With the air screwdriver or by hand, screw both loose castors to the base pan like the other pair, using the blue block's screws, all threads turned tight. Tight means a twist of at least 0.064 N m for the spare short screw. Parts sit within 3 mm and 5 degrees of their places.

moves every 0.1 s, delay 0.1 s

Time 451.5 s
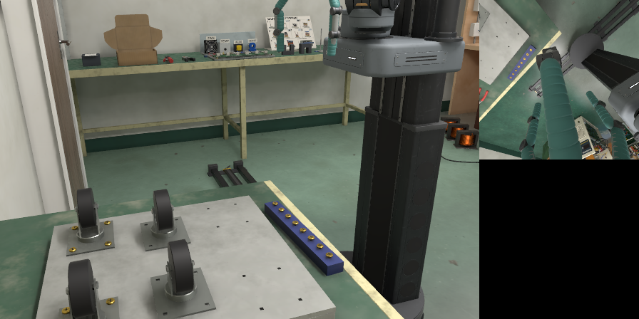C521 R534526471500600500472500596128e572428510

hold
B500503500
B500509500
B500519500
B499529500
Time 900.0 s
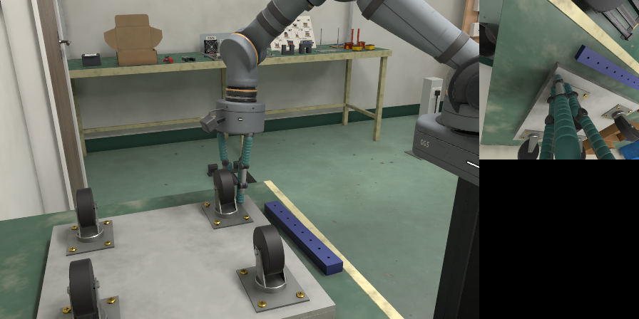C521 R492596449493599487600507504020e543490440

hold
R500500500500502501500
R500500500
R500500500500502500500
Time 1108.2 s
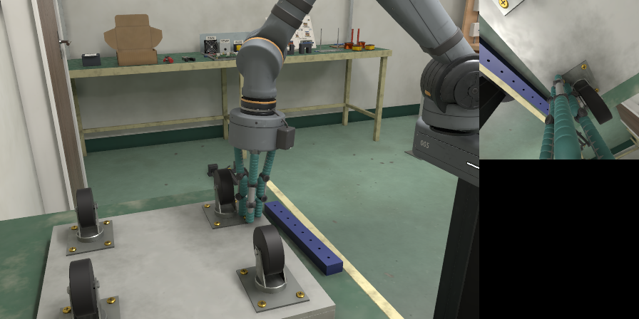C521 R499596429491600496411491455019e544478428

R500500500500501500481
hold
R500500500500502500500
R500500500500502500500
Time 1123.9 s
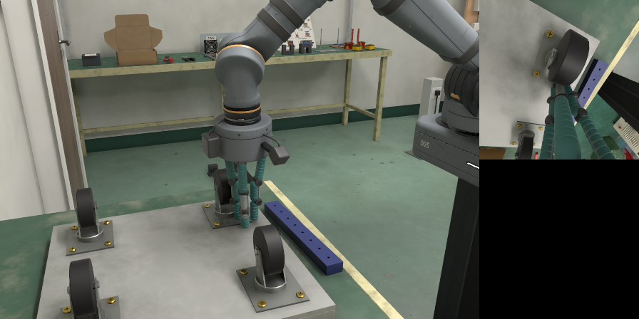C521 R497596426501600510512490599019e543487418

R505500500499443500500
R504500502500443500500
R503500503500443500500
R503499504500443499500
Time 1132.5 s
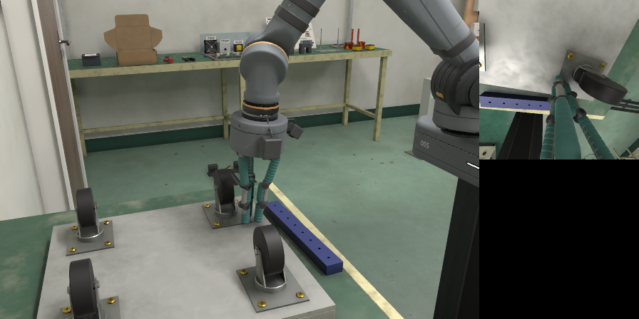C521 R499596427491600504406490532014e546480422

R497500497499557501500
R497500497500556501500
R496500498500556501500
R496500499500552501500
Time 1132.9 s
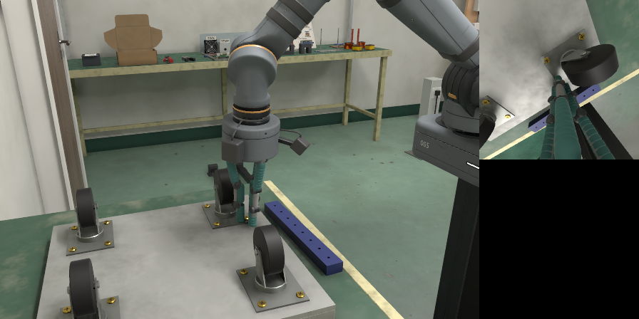C521 R498596426497600510462490592014e545484418

R498500500500533501500
R499500500500512501510
R500500500500502500505
hold
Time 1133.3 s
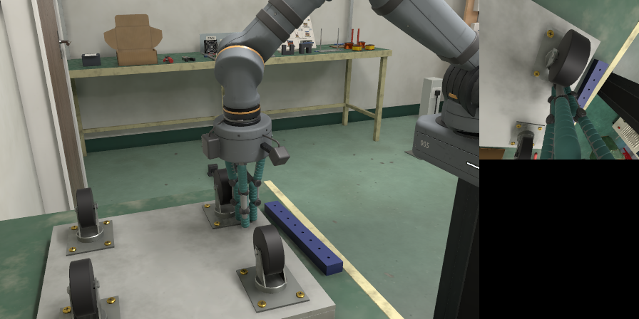C521 R497596426501600510511490599016e542487418

hold
hold
hold
R502500499500476500500
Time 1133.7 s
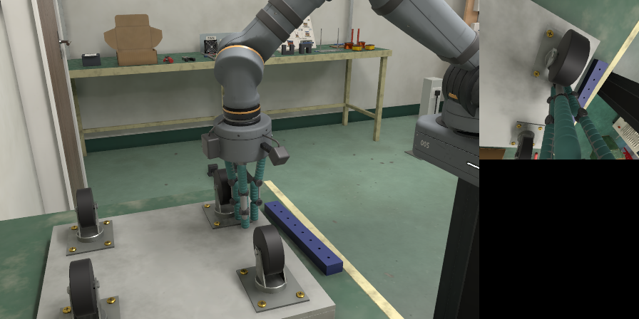C521 R497596426502600510511490599020e542487418

R504500499499452500500
R505500500499444500500
R504500503500443500500e510492504
R503500503500443500500e508492506
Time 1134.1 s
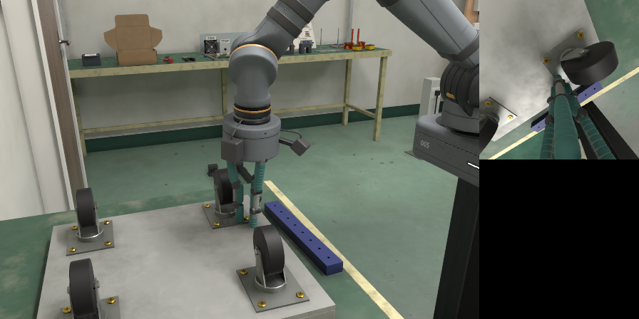C521 R498596426495600508447491584019e545483419

R504500503500444500500
R502500505500443500500
R500500505500443500500
R499500505500443499500
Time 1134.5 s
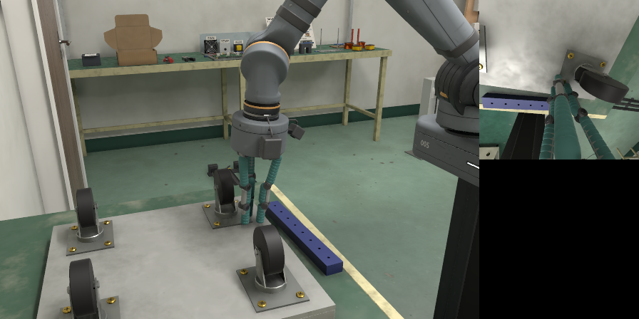C521 R499596428490599502402490514019e547480422

R499500504500447499500
R499500503499468500500
R500500501499489500480
R500500499500499500500
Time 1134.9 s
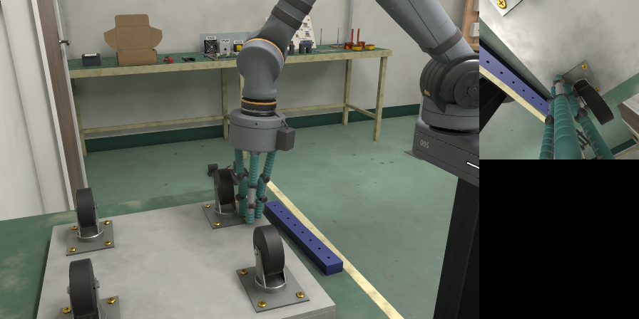C521 R499596429491600496411490456019e544478428

R500500499500502500500
R500500500500503500500
R500500499500507500500
R500500498500525500500
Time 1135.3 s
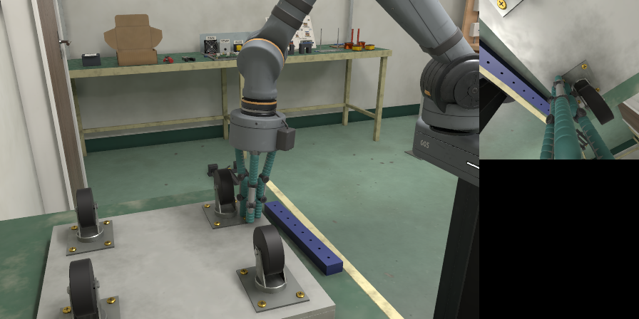C521 R499596429491600496410490458015e544478428

R501500496500545500500
R500500496500554500500
R499500496500556500500e505508486
R498500496499556500500
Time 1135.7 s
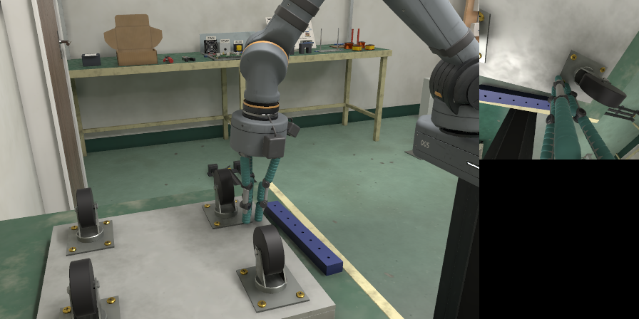C521 R499596427491600503403490522014e546479423

R498500496499556501500
R497500497499556501500
R496500498499556501500
R496500499500556501500
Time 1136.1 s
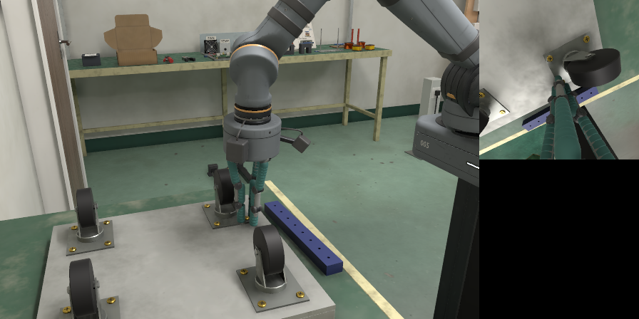C521 R498596426497600509453491588014e545483419

R496500500500552501500
R498500500500532501500
R499500500500512501510
R500500500500502501505
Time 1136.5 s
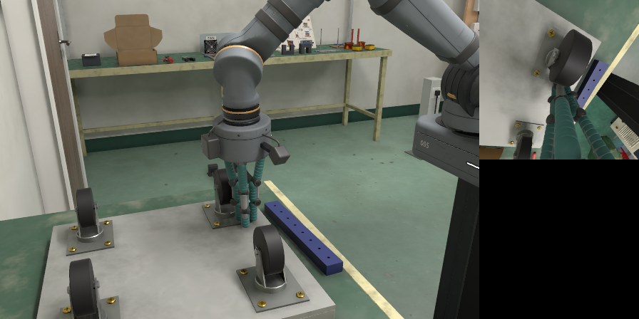C521 R497596426502600509509490599014e542487418

hold
hold
hold
hold
R502500500500476500500
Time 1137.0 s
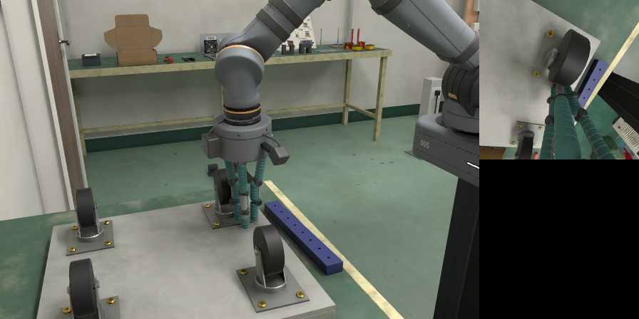C521 R497596426501600509511491599020e542487418

R504500499500452500500
R505500500500444500500e511491501
R504500502500444500500
R504500503500443500500
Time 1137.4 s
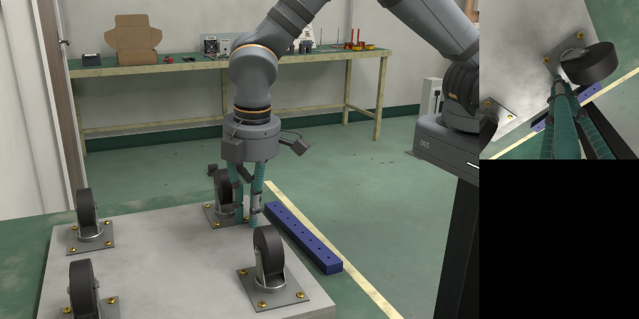C521 R498596426495600508447490584019e545484418

R503500504500443500500
R501500505500444499500
R500500505500443499500
R499500505499443500500
